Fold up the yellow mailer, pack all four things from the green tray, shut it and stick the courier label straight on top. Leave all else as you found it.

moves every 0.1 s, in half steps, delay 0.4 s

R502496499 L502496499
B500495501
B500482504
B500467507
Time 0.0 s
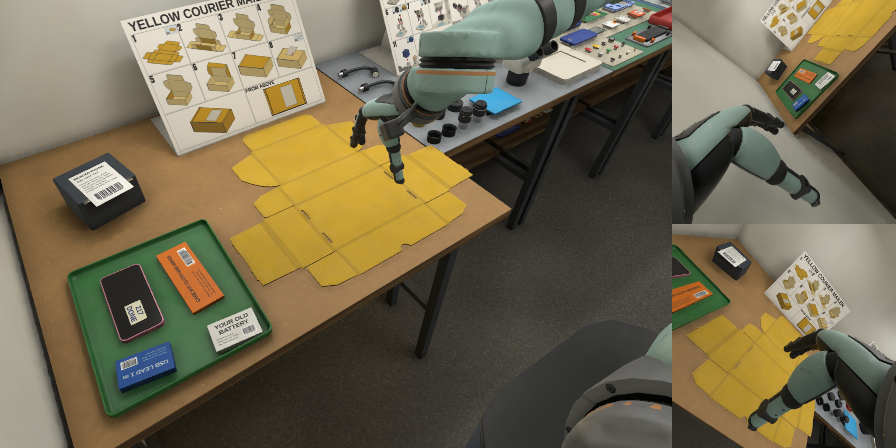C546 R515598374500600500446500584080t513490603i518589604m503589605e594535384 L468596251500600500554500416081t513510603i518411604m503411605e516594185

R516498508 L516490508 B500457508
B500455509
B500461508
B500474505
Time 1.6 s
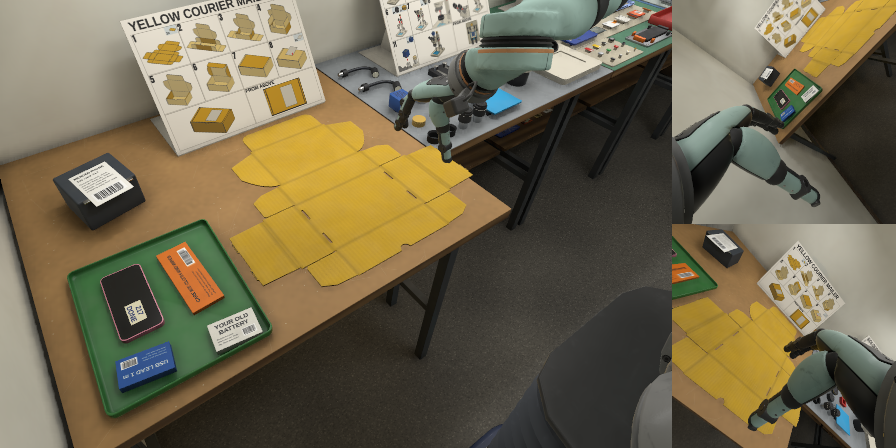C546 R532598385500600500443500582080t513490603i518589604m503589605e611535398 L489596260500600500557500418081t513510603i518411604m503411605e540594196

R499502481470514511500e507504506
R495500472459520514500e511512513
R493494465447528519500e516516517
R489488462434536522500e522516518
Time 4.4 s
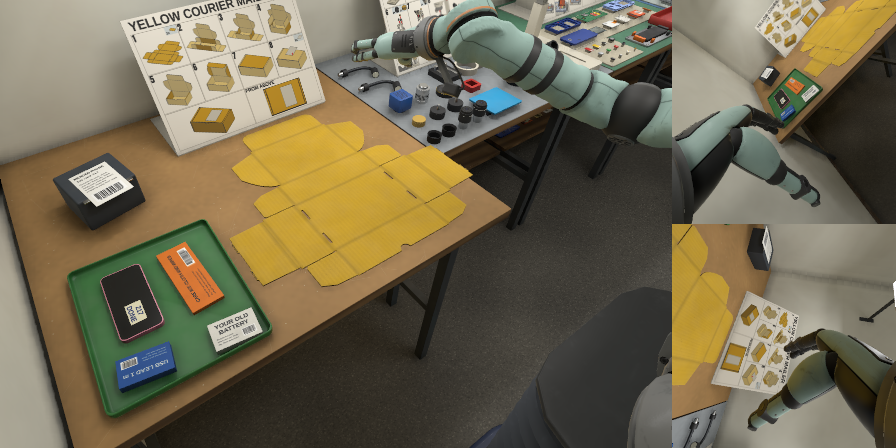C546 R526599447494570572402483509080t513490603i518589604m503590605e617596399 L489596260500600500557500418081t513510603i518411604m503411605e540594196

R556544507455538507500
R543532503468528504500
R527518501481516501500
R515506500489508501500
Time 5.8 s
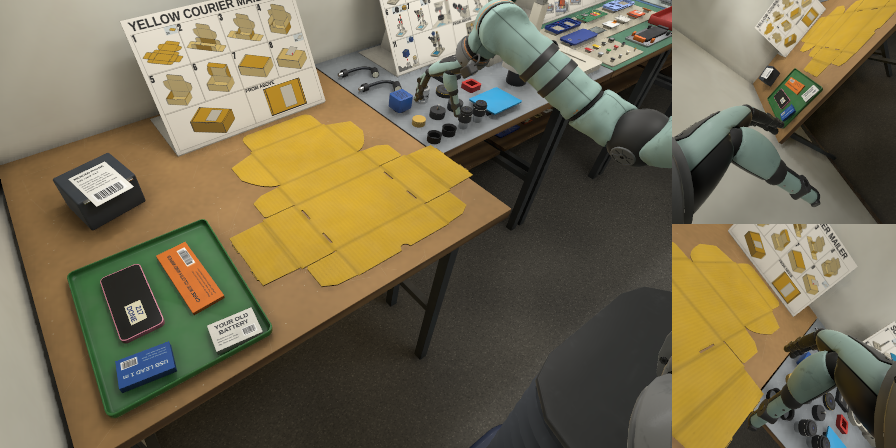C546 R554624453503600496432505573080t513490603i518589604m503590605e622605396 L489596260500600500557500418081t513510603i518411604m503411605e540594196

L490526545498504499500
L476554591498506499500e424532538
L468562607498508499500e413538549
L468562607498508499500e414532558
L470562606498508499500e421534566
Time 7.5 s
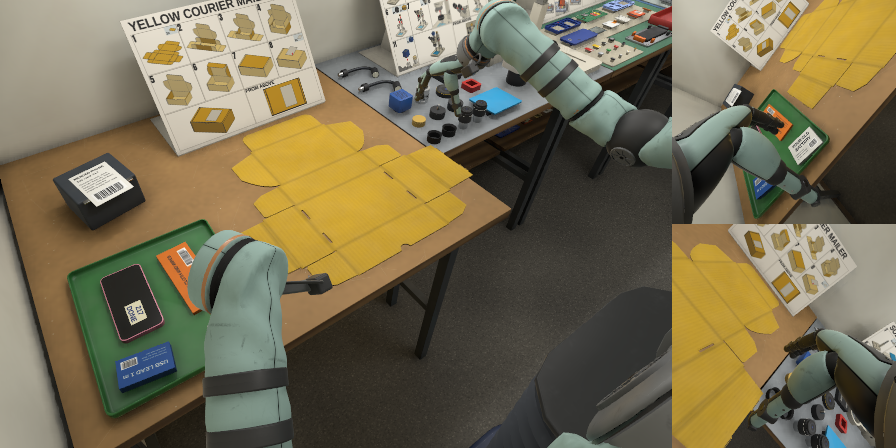C546 R554624453503600496432505573080t513490603i518589604m503590605e623606396 L471628334503600494545493411081t513510603i518411604m503410605e493610248

L497486629e514476628
L497486629
L497486621
L499488574503502503500
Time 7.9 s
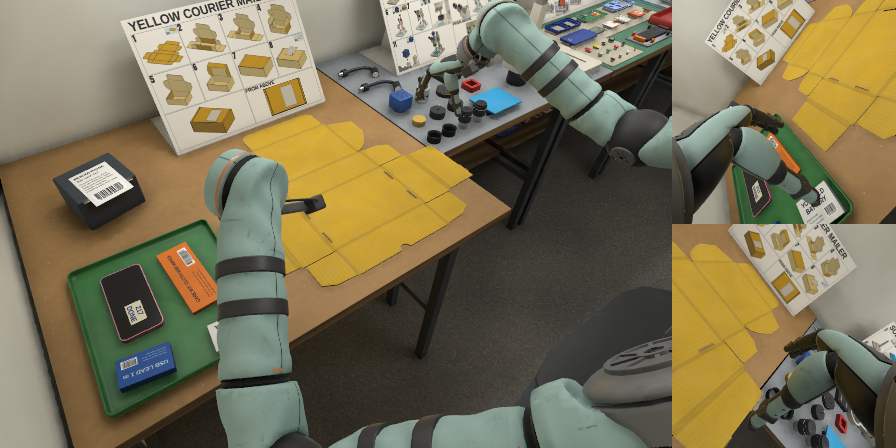C546 R554624453503600496432505573080t513490603i518589604m503590605e623606396 L470626363503600494545493411081t513510603i518411604m503410605e490609277

hold
L502496499
hold
hold
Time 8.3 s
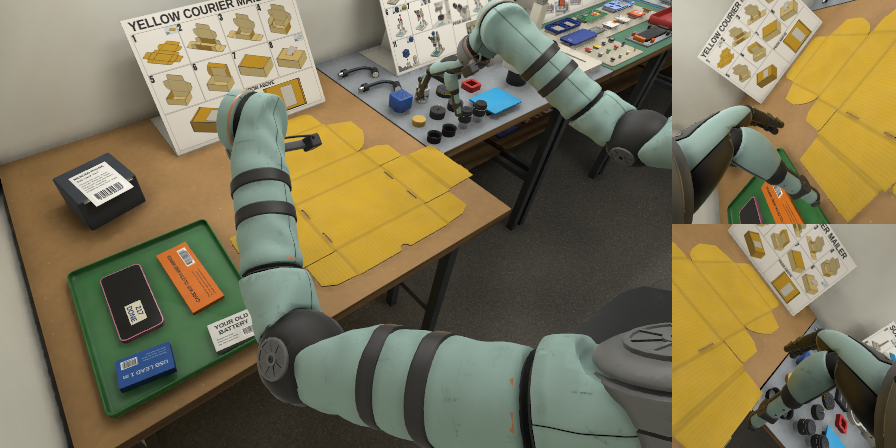C546 R554624453503600496432505573080t513490603i518589604m503590605e623606396 L468625391504600494545493411081t513510603i518411604m503410605e494601304

hold
L504496501
L504494499
hold
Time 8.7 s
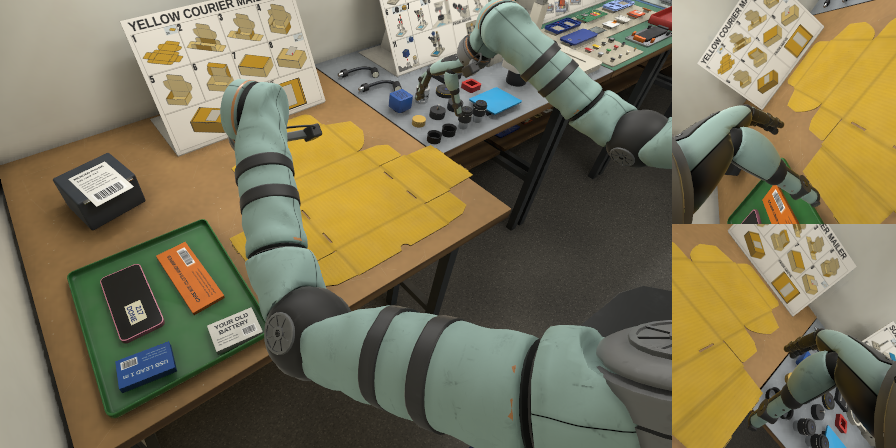C546 R554624453503600496432505573080t513490603i518589604m503590605e623606396 L468624394502600495544495411081t513510603i518411604m503410605e494600306

hold
L502496499
hold
R500518500 L500518500
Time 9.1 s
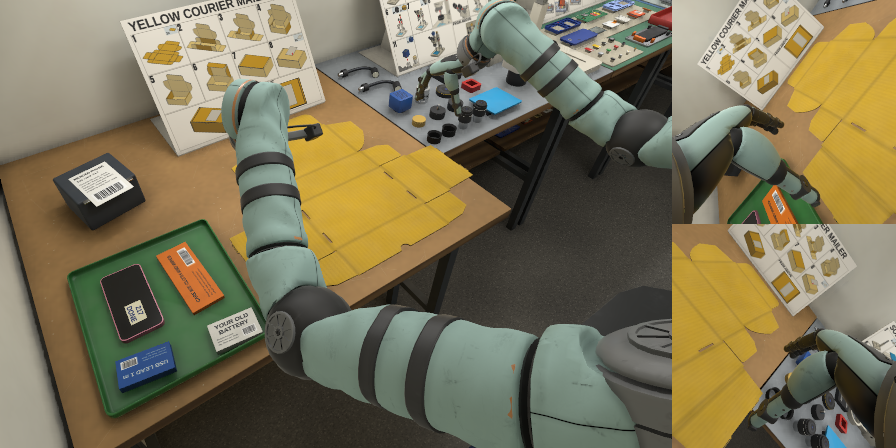C546 R554624453503600496432505573080t513490603i518589604m503590605e623606396 L468624394502600496544495411081t513510603i518411604m503410605e494600306

R495554503 L495556503
R492580506 L492582506
R492590506502500501500 L490588506
R493588504 L492584506
R493580502 L495580503
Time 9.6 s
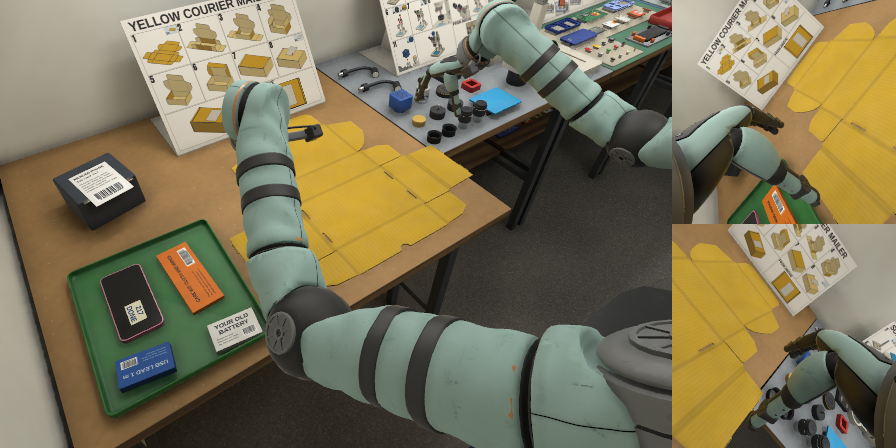C546 R554625453503600496432505573080t513490603i518589604m503590605e623606396 L468624394502600496544495411081t513510603i518411604m503410605e495601306

R498566501 L496566499
R501548498 L499548498
R503536497 L503536497
R503530495 L505530495
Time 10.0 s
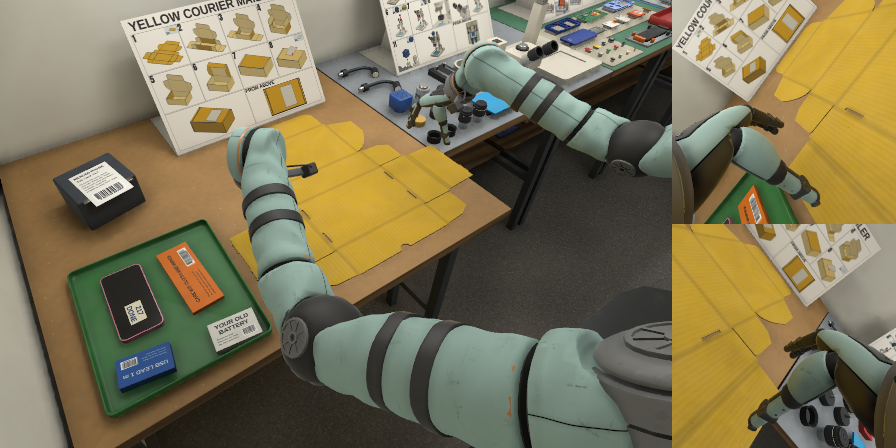C546 R552645455504600496432505573080t513490603i518589604m503590605e623609393 L466645396503600495544494411081t513510603i518411604m503410605e498605307

R503520495 L503520497
R503508497
hold
R501504498499500498500
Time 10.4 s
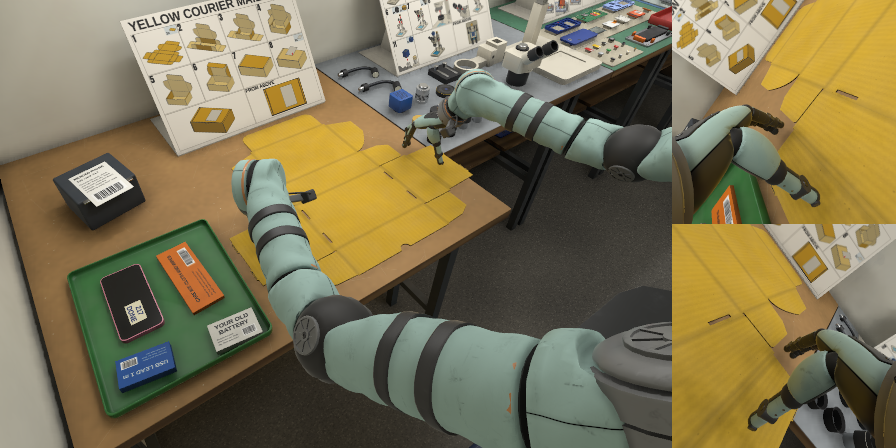C546 R551657456503600496432505573080t513490603i518589604m503590605e622610392 L465657396503600495544495410081t513510603i518411604m503410605e501607308

hold
R502502499
Rm501499501
Lm500500501
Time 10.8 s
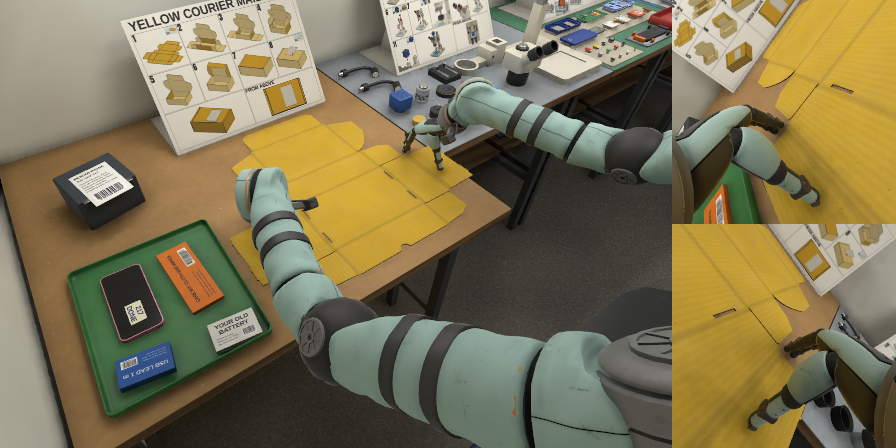C546 R551660455503600497432504574080t513490603i518589604m503591605e621611391 L466660396502600496544496410081t513510603i518411604m503410605e502608309

R503500497m501498501 L503500497
R505496495 L504496493
R511496489 L510494486
R521496475m500497501 L519494474
R533496463m500496501 L531496463
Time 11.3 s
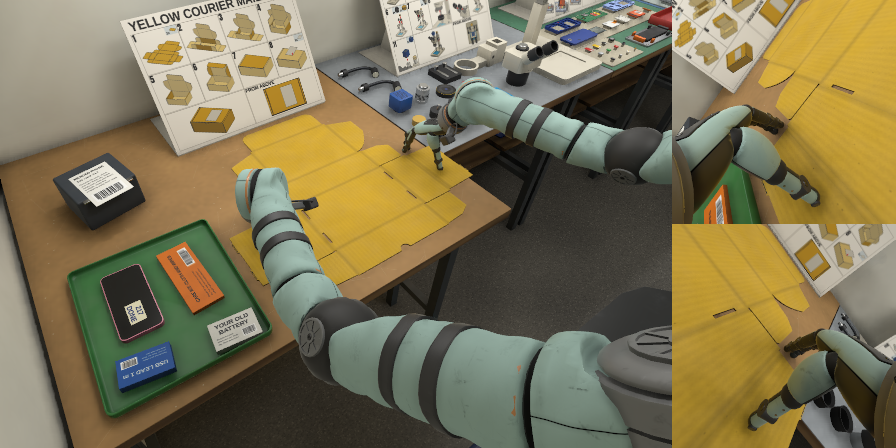C546 R551660455503600498432504574080t513490603i518589604m503590605e621611391 L466660396502600497544496410081t513510603i518411604m503411605e502608309

R540496457 L540496459m500502500
R545496456 L544496458
R544498458 L545498456
R544498458m499499500 L545498456
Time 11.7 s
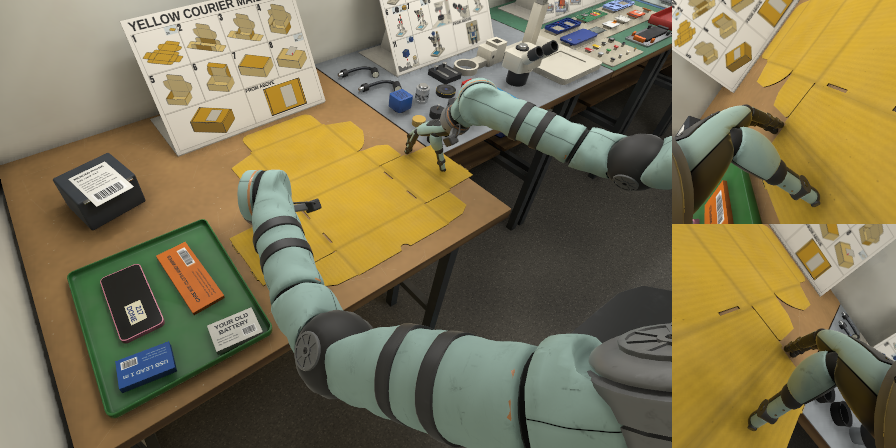C546 R553660453503600497432504574080t513490603i518590604m504591605e625615390 L467660393502600496544496411081t513510603i518410604m503409605e501611304

R546498458m499500500e545526477 L544498458m501501500
R546498458e545524477 L544498458
R544498458e542522474 L544498458
R544498458 L544500458m500502501
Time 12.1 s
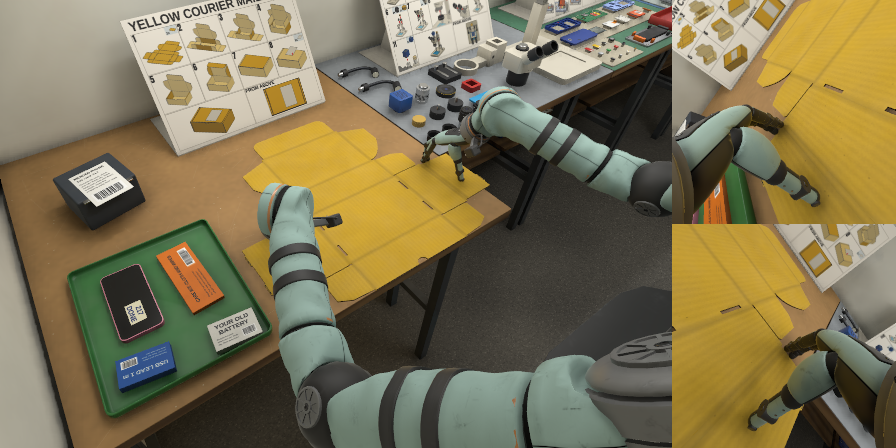C546 R562660444503600497432504573080t513490603i518589604m504588606e635624384 L476659384502600496545496411081t513510603i518411604m503410605e502618293

R544498458 L542498459
R539500463 L537498462
R530500471 L530500471
R520498480m501500500 L520500480m500502500
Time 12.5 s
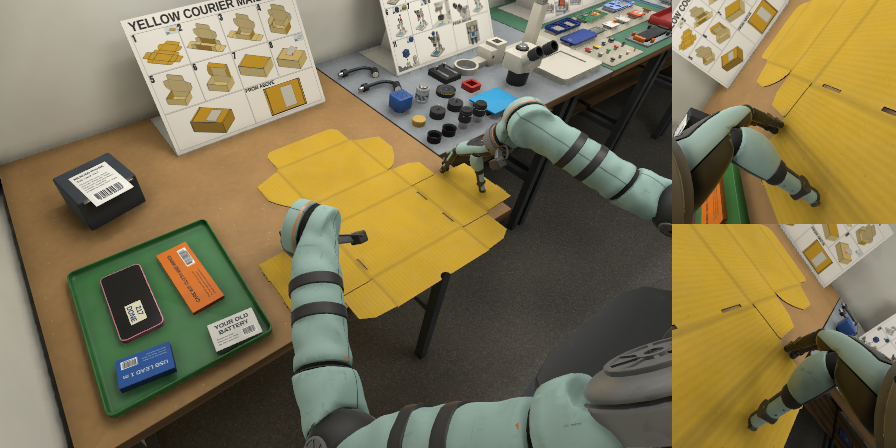C546 R572660435503600497432504573080t513490603i518589604m503589605e646630378 L486659375502600496545496411081t513510603i518411604m504410605e504624283

R508498492 L508500492
hold
hold
hold
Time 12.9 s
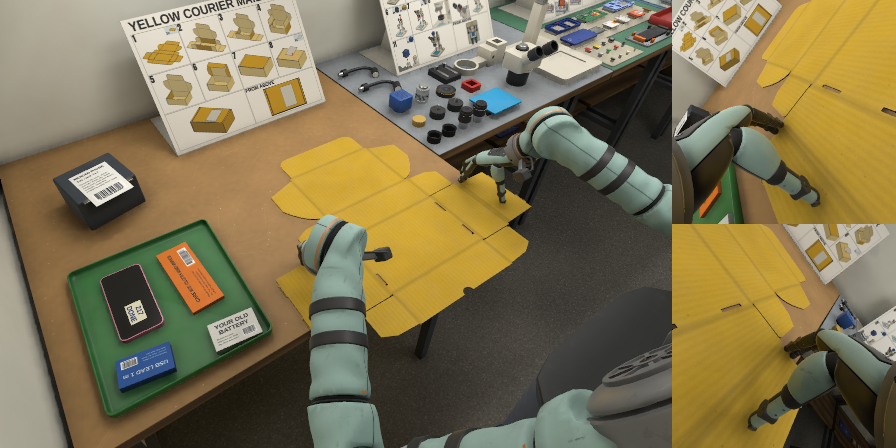C546 R580660427503600497432504574080t513490603i518589604m503589605e654634372 L494659367502600496545496411081t513510603i518411604m503410606e507627275

R500480500 L505472505498504499500
R499460502 L510448517500510500500
R499452504 L534460536502526499500m501500500
R497454495502500501500t500502501i500497501m500497500 L561482551502542499500m500499500
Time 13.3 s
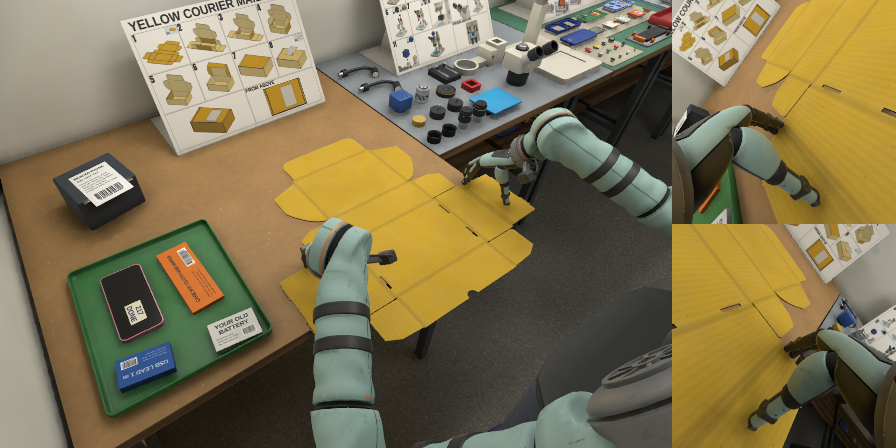C546 R581660426504600497432505573080t513490603i518589604m504590605e654634371 L495659367502600496544496411081t513510603i518411604m503410605e507627274

R489472449507498506500t500509502i500494502 L573492559502550501500
R480490402514498510500t500502501i500498501m500498500 L575496559504552501500
R478498380517496513500t500503501i500497501 L574496557504554499500
R477498376517496513500t500511502i500492501m500495500 L574496557504552499500
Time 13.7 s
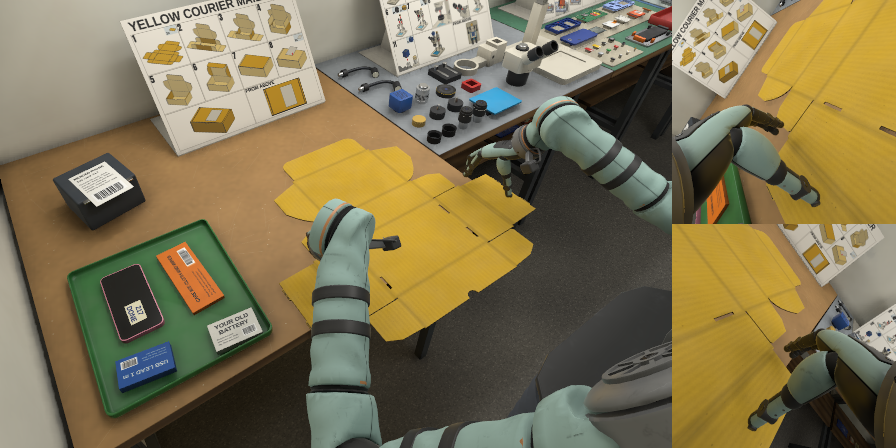C546 R580653427504600497432505574080t513490603i518589604m504590605e653633373 L499653371502600496535496406081t513510603i518411604m504412605e505625279

R477500376518496511500t500501500i500500499m500498500 L572502556504550499500
R476502378518496511500t500502499i500499499m500495500e520516431 L565512550504546499500
R478502380517496513500t500499499i500499499m499495500e523510438 L543522532504528499500
R479504385515494512500i500495500e519506443 L519528513502512499500
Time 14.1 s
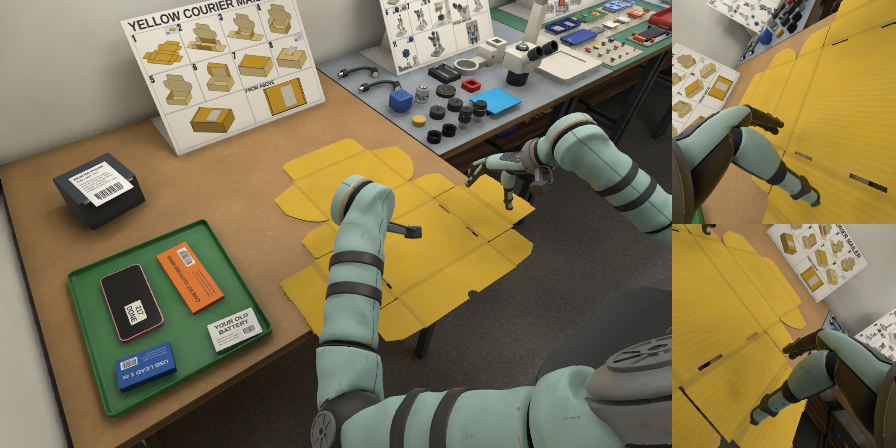C546 R576650409497600506431494572080t513494604i518585605m504587605e655638362 L514652384500600497497497400081t513510603i518411604m504411606e506623290

R482520412512496509500t500503500i500495500m500495500e518502461 L505530503
R487540447507498506500t500508501i500495501m500498500e519498484 L502526501
R493550480t501522500i500487501m500493500e516498502 L500514500
R495546503t500501500i500499500m500498500 L501510498m500499500
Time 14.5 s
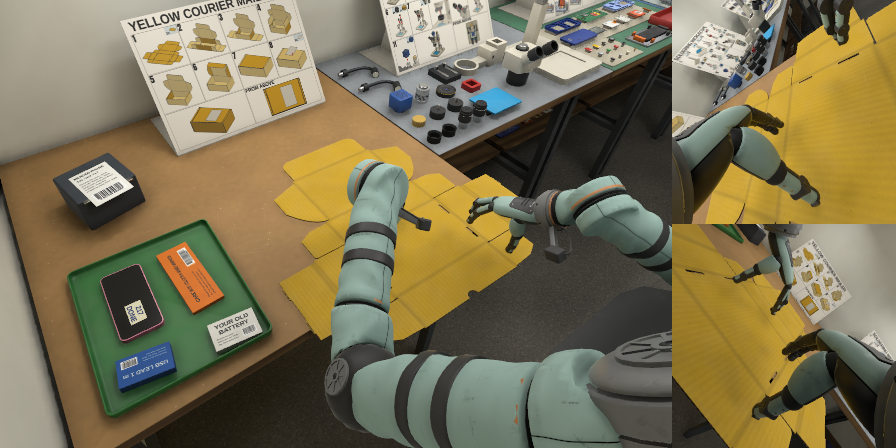C546 R571650383488597520431477568071t513498605i518582605m504582605e660642345 L527656394500600500466500406081t513510603i518411604m504411605e509620301

R489528520t500508500i500493500m500495500
R485504525t499493499i500504499m500499500
R492480516t500500499i500500499
R496462507t500510499i500496500m500497500 Lm500500501
